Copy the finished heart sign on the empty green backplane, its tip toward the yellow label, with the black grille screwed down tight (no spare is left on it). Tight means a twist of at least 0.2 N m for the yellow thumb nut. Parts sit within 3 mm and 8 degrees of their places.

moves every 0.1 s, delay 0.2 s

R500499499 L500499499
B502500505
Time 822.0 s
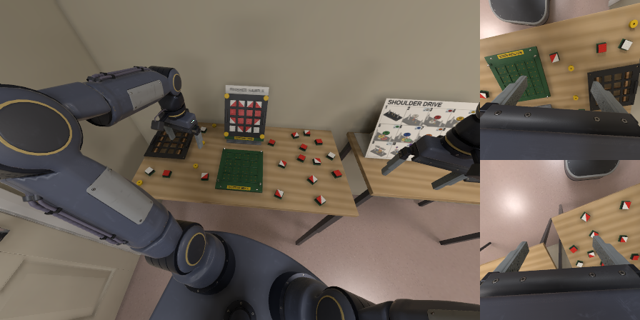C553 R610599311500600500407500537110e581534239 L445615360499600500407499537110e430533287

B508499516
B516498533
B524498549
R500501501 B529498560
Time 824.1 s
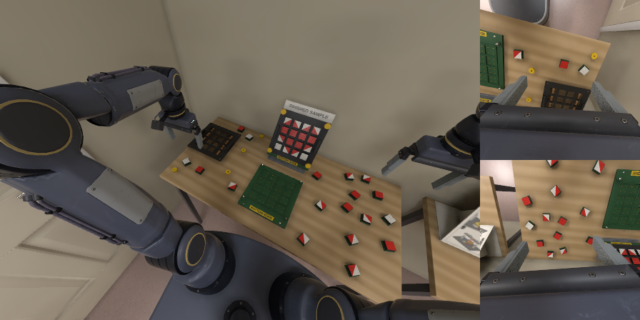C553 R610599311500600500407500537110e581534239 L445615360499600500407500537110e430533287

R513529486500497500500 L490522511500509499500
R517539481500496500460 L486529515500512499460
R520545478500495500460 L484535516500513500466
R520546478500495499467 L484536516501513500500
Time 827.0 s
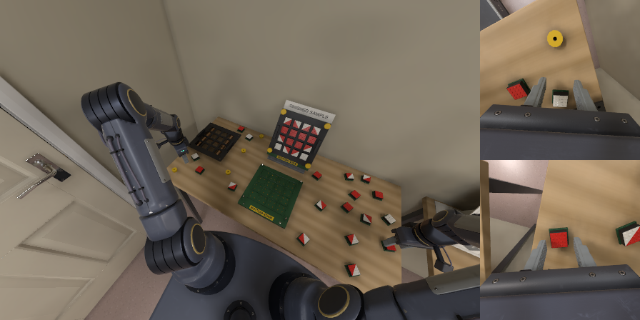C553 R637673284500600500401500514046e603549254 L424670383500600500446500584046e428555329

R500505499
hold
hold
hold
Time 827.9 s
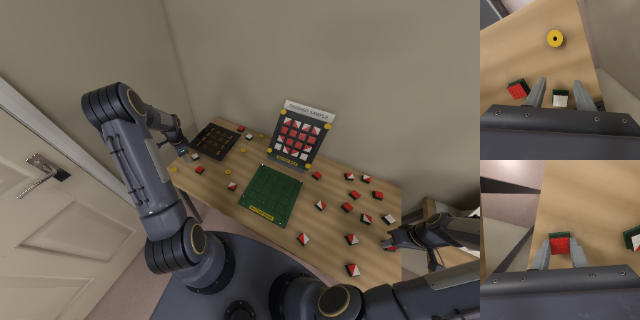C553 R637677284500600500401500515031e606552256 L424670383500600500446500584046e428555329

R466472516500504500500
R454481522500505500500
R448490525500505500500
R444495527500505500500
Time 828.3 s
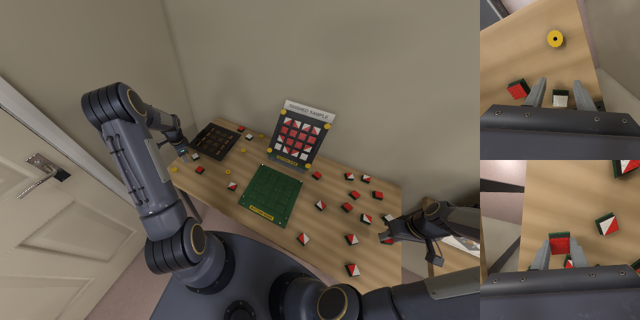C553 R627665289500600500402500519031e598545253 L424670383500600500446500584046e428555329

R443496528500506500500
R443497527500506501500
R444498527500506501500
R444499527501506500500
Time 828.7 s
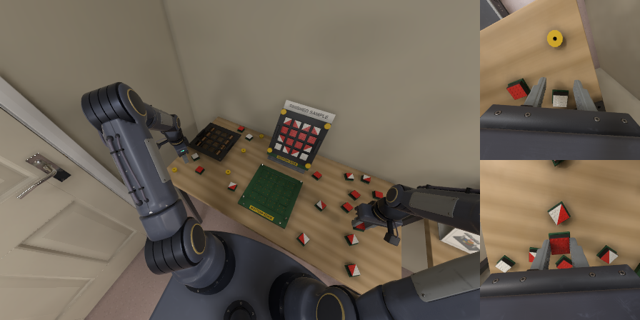C553 R604663300501600500404501526031e589540257 L424670383500600500446500584046e428555329

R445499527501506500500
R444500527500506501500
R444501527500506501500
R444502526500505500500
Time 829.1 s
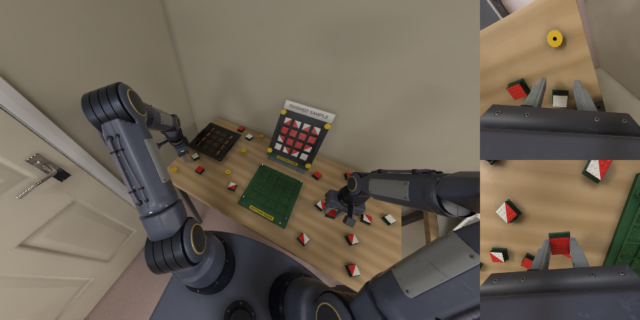C553 R581663312501600500406501534031e579539266 L424670383500600500446500584046e428555329

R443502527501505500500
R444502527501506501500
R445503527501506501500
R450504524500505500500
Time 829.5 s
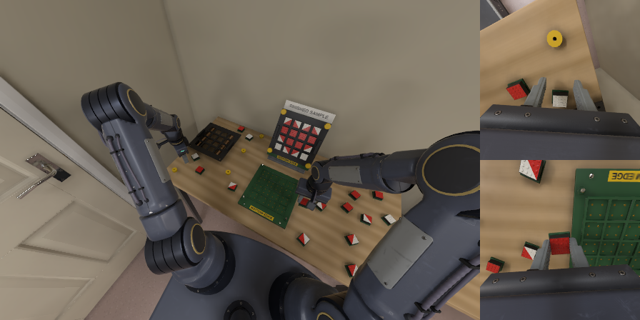C553 R558664323501600500409501542031e566540277 L424670383500600500446500584046e428555329

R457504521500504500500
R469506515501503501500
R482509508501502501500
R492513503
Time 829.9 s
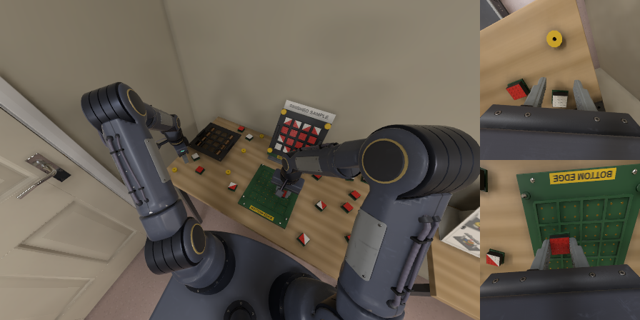C553 R538665333501600500412501548031e553544286 L424671383500600500446500584046e429555328

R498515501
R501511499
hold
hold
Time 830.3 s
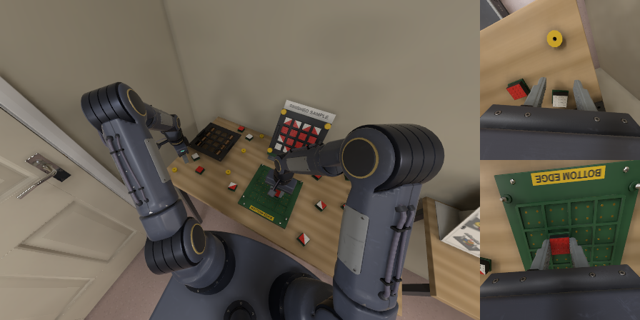C553 R535671335500600500413500549031e549548291 L424670383500600500446500584046e429555328

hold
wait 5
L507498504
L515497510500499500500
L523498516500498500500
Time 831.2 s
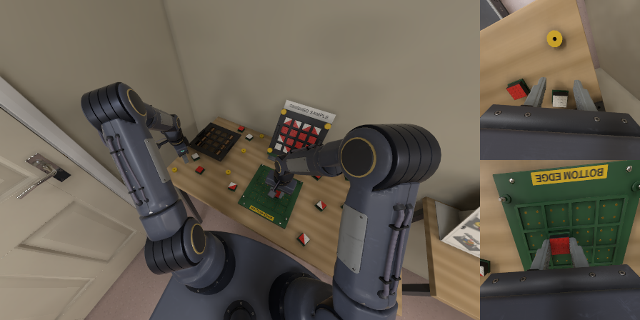C553 R535672335500600500413500549031e549549291 L424670383500600500446500584046e428555328

L525500517
L520503513500499500500
L512507508
R501502498 L506511503
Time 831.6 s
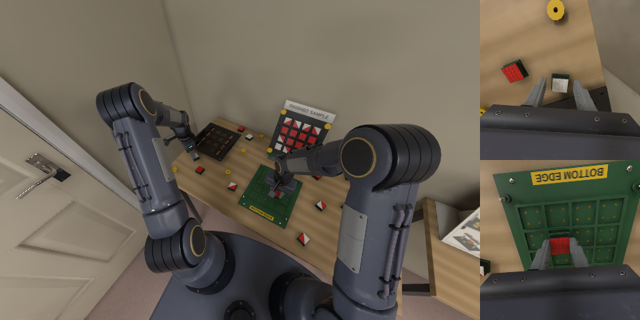C553 R535672335500600500413500549031e549549291 L433671390500600500445500583046e432557332

R501504499 L502514500
R501507499 L500513499
R501507499500500500503 L500510499500500500483
R501505498
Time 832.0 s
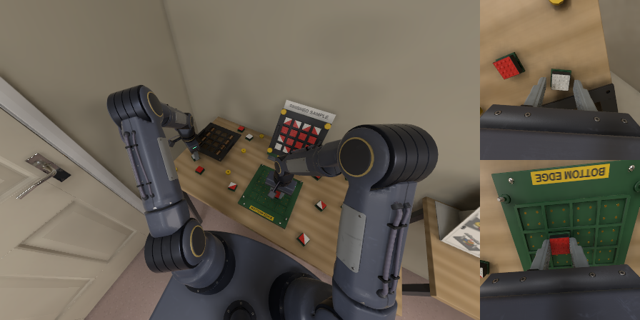C553 R535673335500600500413500549031e549549292 L435676392500600500444500583046e434561336

L501501499
hold
hold
hold
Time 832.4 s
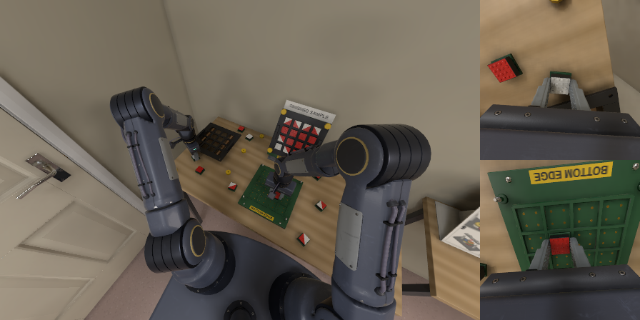C553 R535675334500600500413500549034e548550293 L435678392500600500444500583031e434562337

L501497498500500500497
L503485497500499500500
R500499499 L507473494
R500498499 L515467488501497500500
R500495499 L524471480500496500500
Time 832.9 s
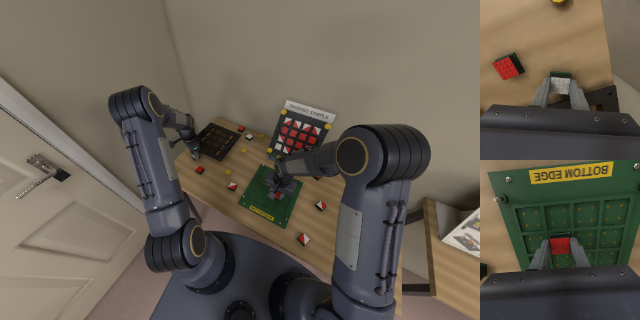C553 R535675334500600500413500549034e548550293 L436674391500600500444500583031e434561336

R501487499 L533480474500494500500
R502479497500500500512 L540488470500493500500
R507479490500498500500 L542494468500493500500
R515483481500495500500 L541496469499493500500
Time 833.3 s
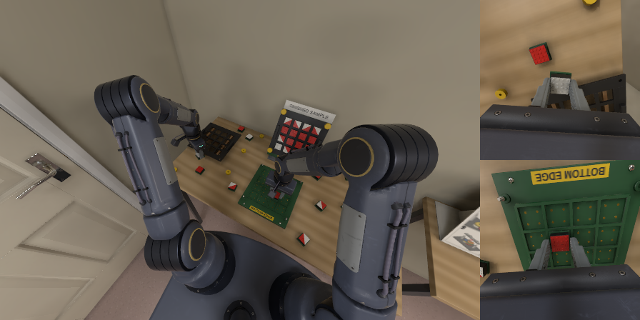C553 R535671334500600500413500549034e549549292 L447664383500600500438500579031e438551328

R527488469500492500500 L541497468499493500500
R535492459500490500500 L542497468500493500500
R539495454500489500500 L541497468500493500500
R540496452500488500500 L542499468500493500500
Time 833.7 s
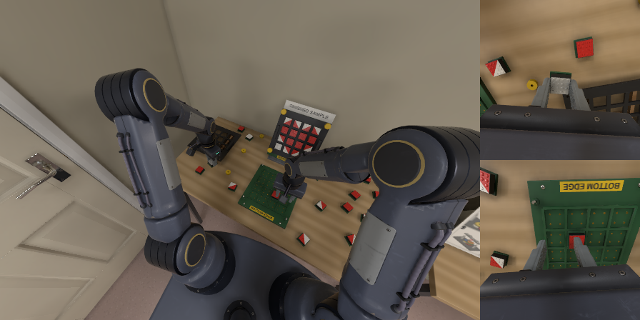C553 R543665325500600500409500542046e554543283 L463663370500600500431500572031e445545323

R539497453499488500500 L541500469500493500500
R539497453499488500500 L541500468499493500500
R539498454500488500500 L540501469499493500500
R539500453500488499500 L540502469500493500500
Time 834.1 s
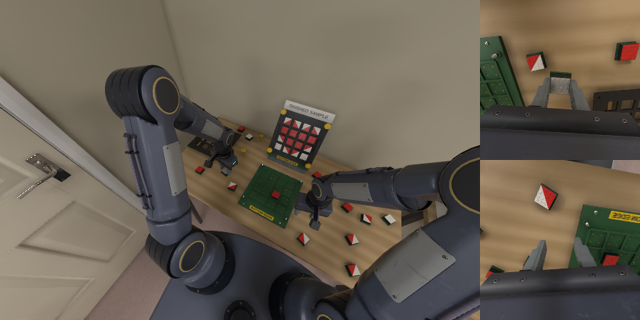C553 R559664306500600500403500526046e566537271 L480663358500600501424500565031e453542319

R539501453500488499500 L541503468500493500500
R539502453499488500500 L541503468500493499500
R539503454499488500500 L536503472500493499500
R539504453499488499500 L532504475500494499500
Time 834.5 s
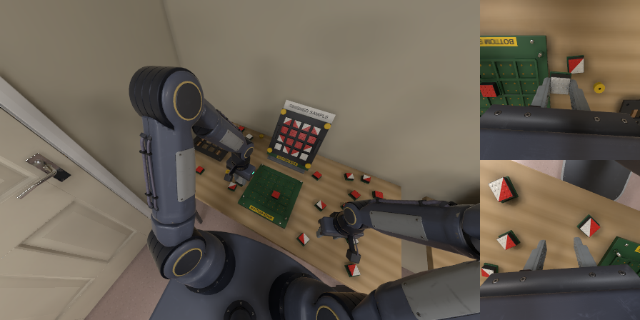C553 R575664288500600501400500509046e577534255 L497664345499600500418499557031e465540316

R534504458500489499500 L522506482499496500500
R530505463500491499500 L514509489
R522511474500493500500 L506513495500499499500
R514517484499496500500 L501516498
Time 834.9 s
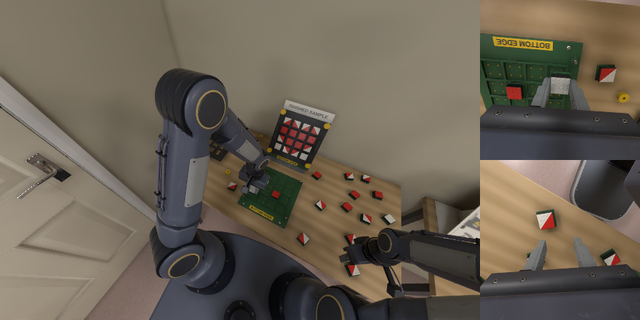C553 R590666270500600501400500492046e582534242 L509666337500600500413500550031e475540313

R507514493499498499500 L499512500
L499504500500500500500
R499499499
hold
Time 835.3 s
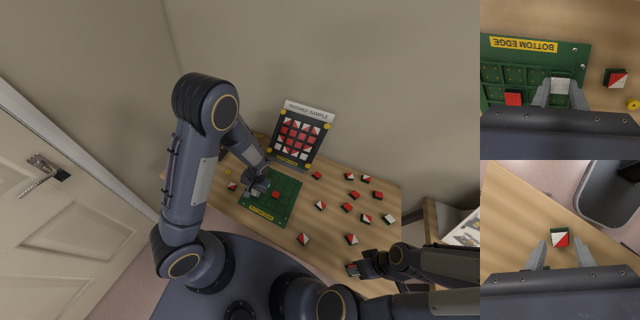C553 R595671264500600500401500487046e587537244 L510672336500600500413500550031e480543315

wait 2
R499499500 L499500500
R498499501
hold
R499500500
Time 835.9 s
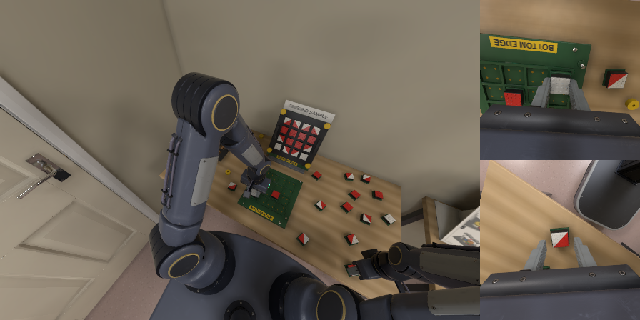C553 R595671264500600500401500487046e587537244 L510671336500600500413500550031e480543315

hold
hold
R500509499 L499502500
R500517499 L499504501
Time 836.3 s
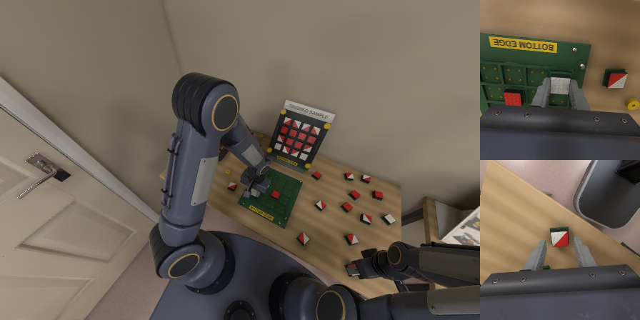C553 R595671264500600500401500487046e587537245 L510672336500600500413500550031e480543316

R500517500 L499507501
R500510500500500500482 L499507500500500500503
R499504499 L499505499
R499501499
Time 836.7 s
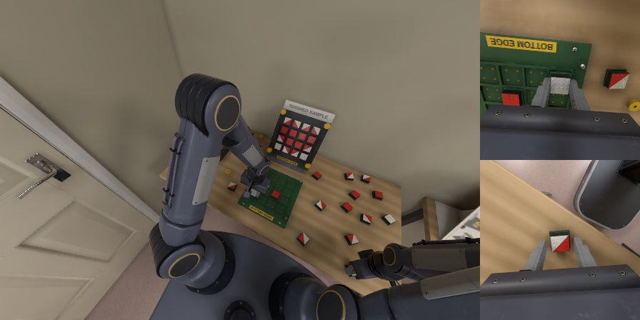C553 R595676264500600500401500487046e590540253 L510673336500600500413500550031e481544317

hold
hold
hold
R499497500
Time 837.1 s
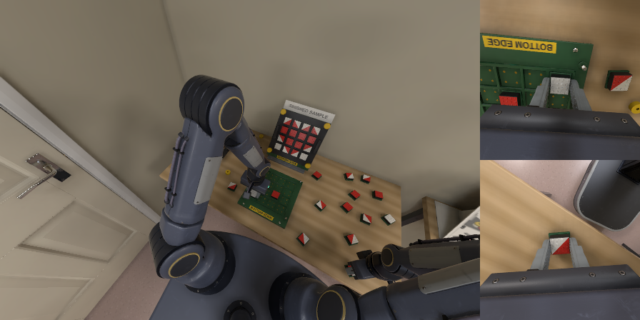C553 R595678264500600500401500487031e591541255 L510675336500600500413500550034e482545317

R496486502501501500500
R492474506501502500500 L499498500
R482468515500505500500 L499497499
R471470525500508500500 L499495499
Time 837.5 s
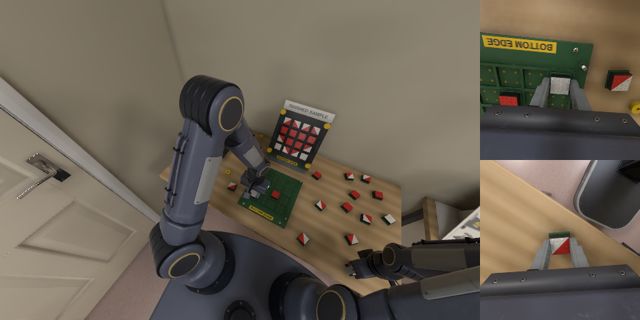C553 R594674265500600501401500488031e590540252 L510675336500600500413500550034e482545317

R461480535500510500500 L499488500
R456489540500512500500 L498480501500500500497
R453495542500513500500 L493478505
R452497543500513500500 L486481510
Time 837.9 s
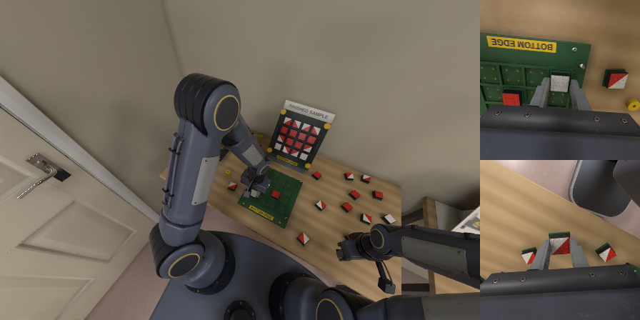C553 R582664277500600500400500499031e580534243 L510671337500600500413500550034e481544316

R451499544500513501500 L476485519
R451500544500514501500 L468488526
R453501542501514501500 L465491528
R452501543501513500500 L463492529
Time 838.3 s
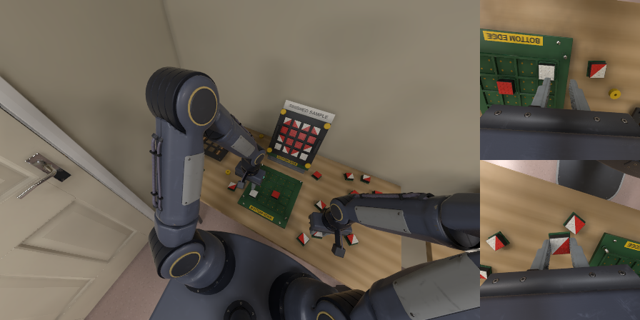C553 R563663294501600500402501518031e572534258 L503664342500600500413500549031e472540314

R452503543501513500500 L463493528
R453504543501513501500 L464494529
R457505539501512501500 L465497528
R464505533500510501500 L466499528501500500500
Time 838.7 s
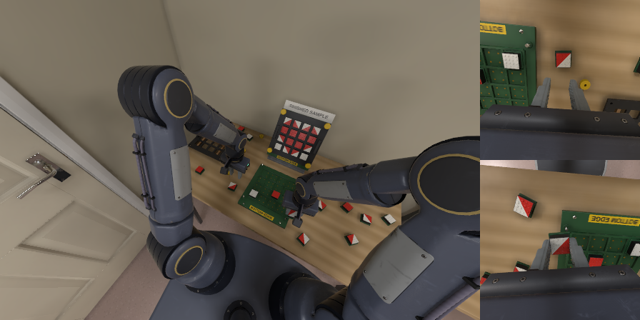C553 R544664312501600500407501537031e558537273 L488661354500600500413500550031e460540316

R475507523500507500500 L468500525
R485510515501505500500 L472500522
R493514506 L481500515
R498516501 L489500509
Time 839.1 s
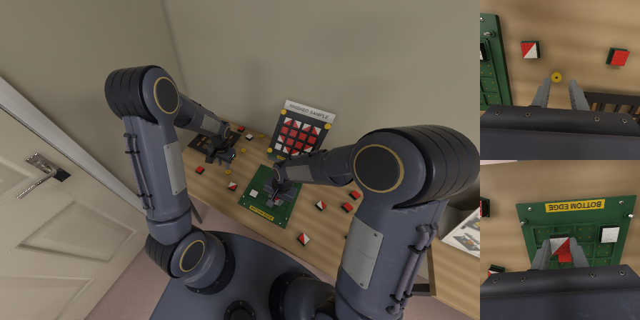C553 R530666324501600499413501548031e547542283 L474661365500600500413500550031e453542319

R501511499 L495500504
hold
hold
hold
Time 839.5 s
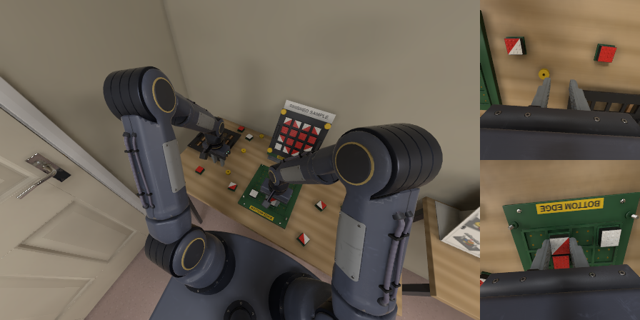C553 R529672325501600500413500550031e544546287 L470661369500600500413500550031e451543321

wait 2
R501500498 L501499498
L502499498
R501499498
hold
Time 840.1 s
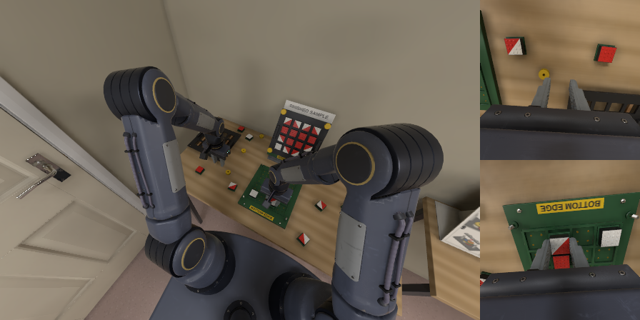C553 R529672325500600500413500550031e544546288 L470661369500600500413500550031e451543321

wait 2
R500502499
R499504498
R500506498
R500507498500500501503
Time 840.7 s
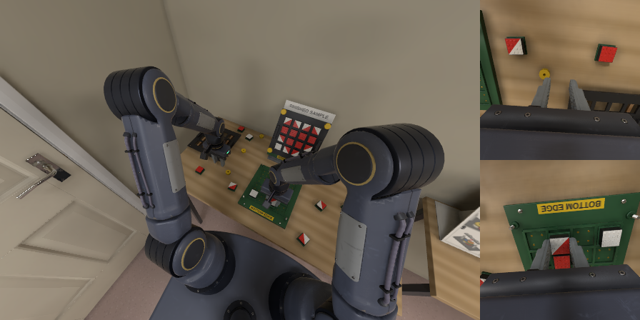C553 R529672325500600500413500550031e544546288 L470661369500600500413500550031e451543321

hold
R500502499
hold
R500499499
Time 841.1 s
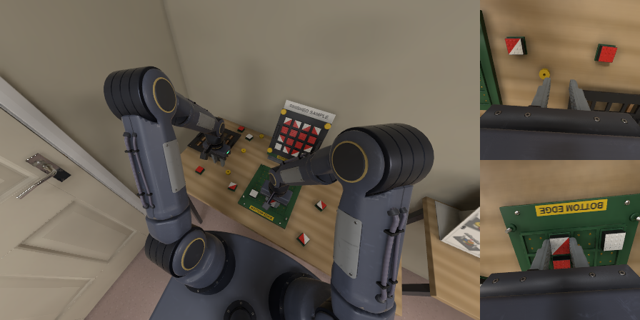C553 R529675325500600500413500550034e544547289 L470661369500600500413500550031e451543321

R501497499
R501495499
R501488499
R502480498500499500512
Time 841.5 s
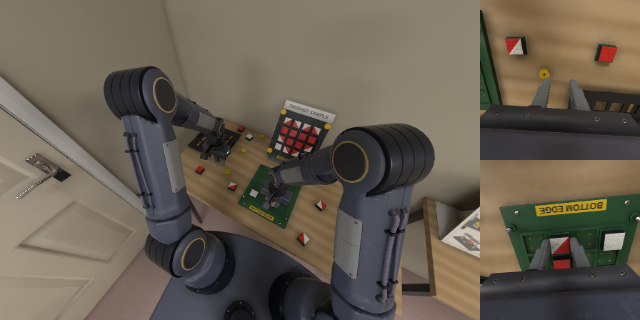C553 R529674325500600500413500550034e544547289 L470661369500600500413500550031e451543321

R510479494500497500500
R521483489500494500500
R538488481500490500500
R550492475500486500500
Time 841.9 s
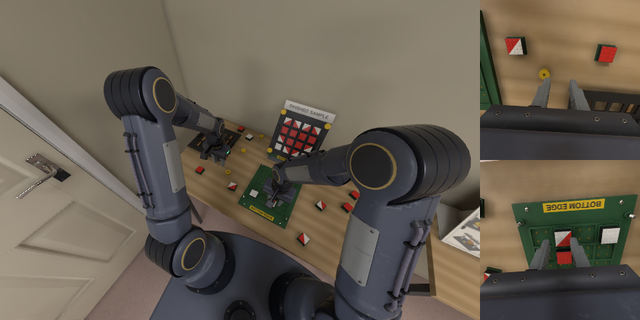C553 R532667324500600500412500547034e547543284 L470661369500600500413500550031e451543321

R557494471500484500500
R556496472500484499500
R556497472500484499500
R556498472499484500500
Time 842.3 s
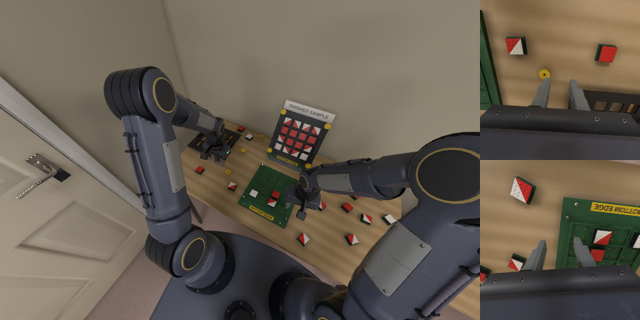C553 R552664314499600500404499529046e561539276 L470661369500600500413500550031e451543321

R557500472499484500500
R557502471500484499500
R557503472500484499500 L500499499
R555503472500484500500
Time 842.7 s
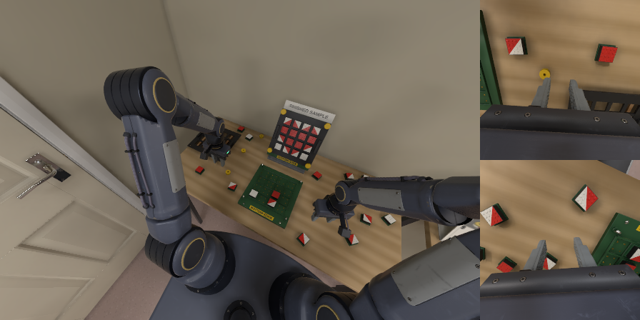C553 R575664303499600500400499506046e577537265 L470661369500600500413500550031e451543321

R550504475500486500500
R543506478500488499500
R531512485500491499500
R518517491500494499500
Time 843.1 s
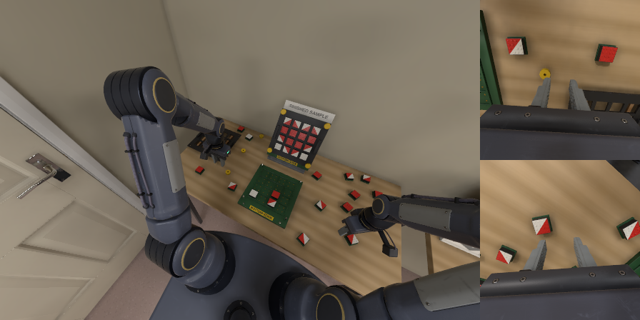C553 R597665292499600500401499485046e587539254 L470661369500600500413500550031e451543321

R508513496
R502505498
hold
hold
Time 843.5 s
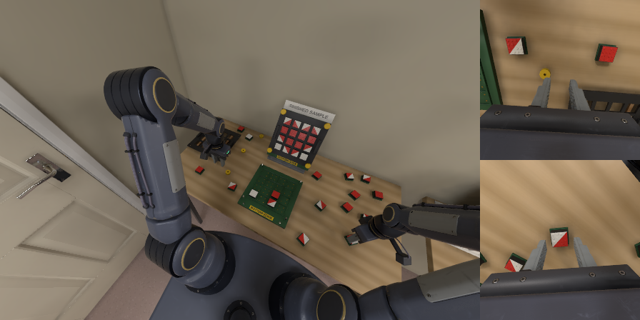C553 R604671289500600500402500478046e592542255 L470661369500600500413500550031e450543321

hold
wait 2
R499500500
hold
hold
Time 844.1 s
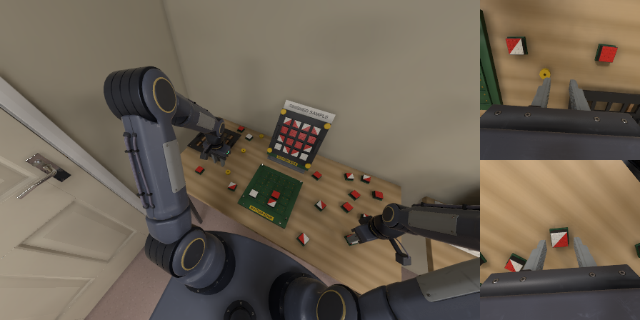C553 R604671289500600500402500478046e592542256 L470661369500600500413500550031e451543321

hold
R500509500
R501517500
R501517500
R500510499500499500482
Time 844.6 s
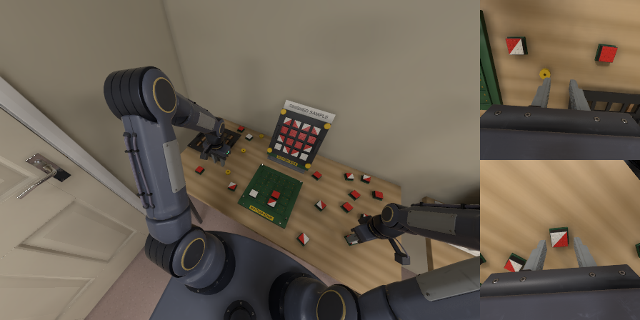C553 R604672289500600500402500478046e593543257 L470661369500600500413500550031e451543321

R499505499
R499501499500500500500
hold
hold
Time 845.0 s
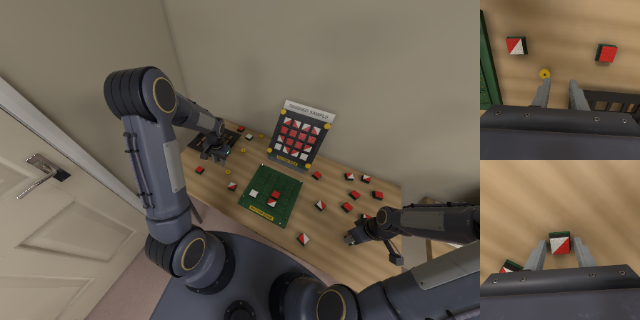C553 R604678289500600500403500477046e595546262 L470661369500600500413500550031e451543321

hold
R499497499
R497486501500501500500
R492474504500503500500
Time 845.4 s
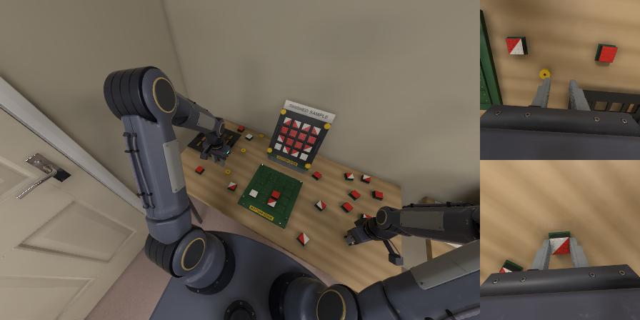C553 R604678289500600500403500478031e595546262 L470661369500600500413500550031e451543321

R481467512500506500500
R470470519500510500500
R460479527500514500500
R453489531500517500500
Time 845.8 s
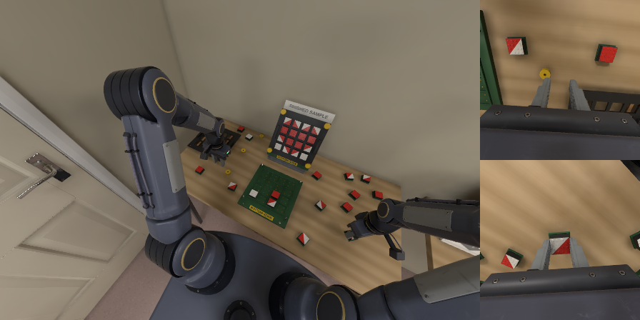C553 R599667293500600500401500483031e590541257 L470661369500600500413500550031e451543321

R450496533500518500500
R450497532500518500500
R449499532501518500500
R450500532501518500500
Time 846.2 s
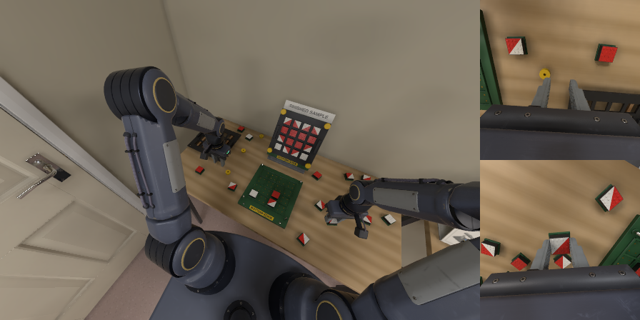C553 R580663306500600500400500507031e581538262 L470661369500600500413500550031e451543321

R449502533501518501500
R451504532500517501500
R455505529500516501500
R462505525501514500500
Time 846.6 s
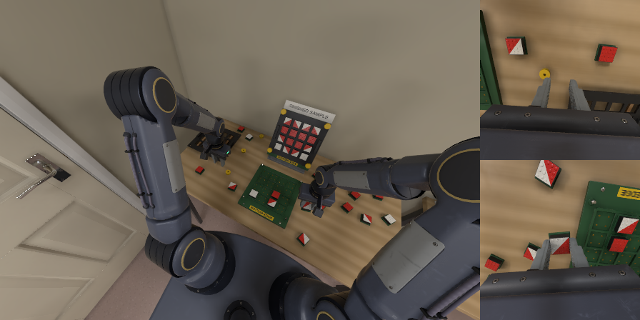C553 R559664319500600500405500532031e568539274 L470661369500600500413500550031e451543321

R473507517501510500500
R483510510501506500500
R493514504
R498516501
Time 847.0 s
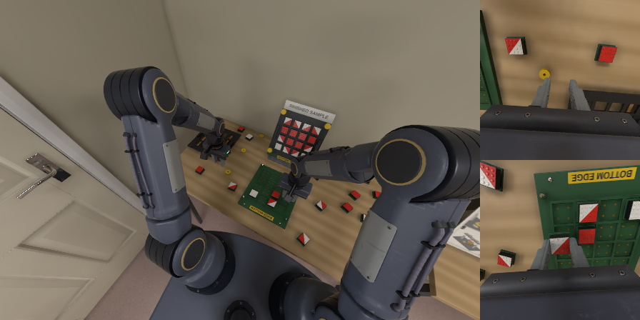C553 R545667328501600500412501548031e556543284 L470661369500600500413500550031e451543321

R500511499500500501500
hold
R501499499
hold
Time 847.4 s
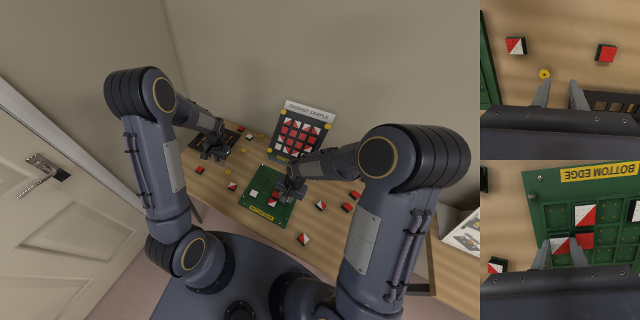C553 R544672329500600500413500550031e554547289 L470661369500600500413500550031e451543321

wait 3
R501499498
hold
hold
R500500499
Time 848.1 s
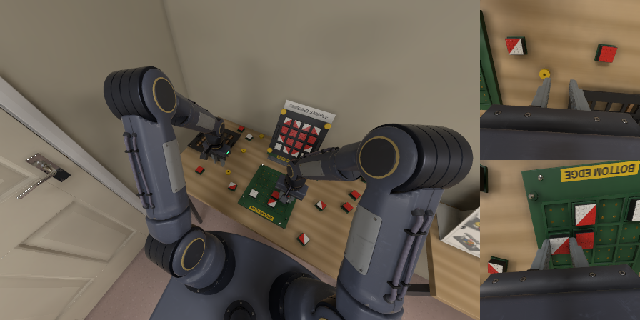C553 R544672329500600500413500549031e554547289 L470661369500600500413500550031e451543321

hold
R500501499
R500502499
R500505499
R500507499
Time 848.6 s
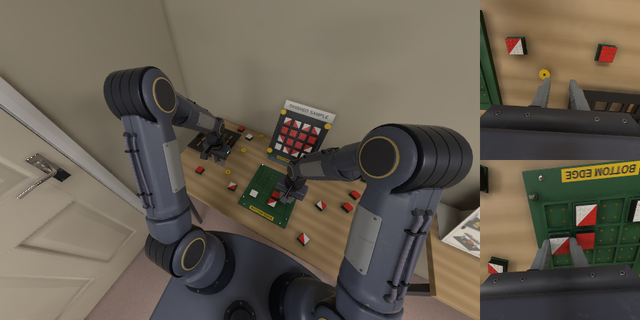C553 R544672329500600500413500549031e554547289 L470661369500600500413500550031e451543321

R500506499500500500503
hold
L505499497500500500515
L513498493500501500500
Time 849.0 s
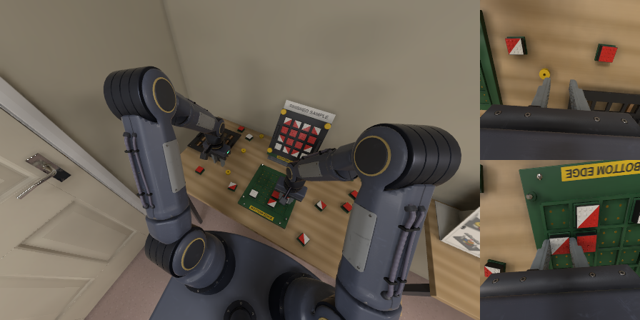C553 R544675329500600500413500549031e554548291 L470661369500600500413500550031e451543321

R500499499 L526498488500503500500
R501497499 L538498484500504500500
R501491499 L546497481500505500500
R501483499 L548497480500505500500
